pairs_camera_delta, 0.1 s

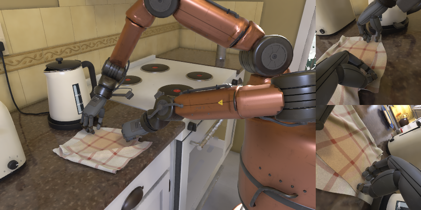R -218 83 806, -10 87 48, -53 36 -77, 16, tips 13 25 104, 18 53 105, 3 54 105, -10 54 103. L -87 101 779, -9 48 87, 98 -12 17, 0, tips 15 -36 103, 14 -45 103, 5 -37 57, -8 -34 51. Camera 1353, 0 -90 -43

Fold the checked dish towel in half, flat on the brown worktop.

R: position x=+0 y=+0 z=+0 grip=-1 thumb thumb_x=+0 thumb_y=+0 thumb_z=+0 index index_x=+0 index_y=+0 index_z=+0 middle middle_x=+0 middle_y=+0 middle_z=+0 ring ring_x=+0 ring_y=+0 ring_z=+0 | L: position x=+1 y=+5 z=+2 rotation rx=-0.3 ry=+0.1 rz=-0.3 thumb thumb_x=-2 thumb_y=-2 thumb_z=-1 index index_x=+0 index_y=+1 index_z=+0 middle middle_x=+0 middle_y=+0 middle_z=-2 ring ring_x=+0 ring_y=+0 ring_z=-2
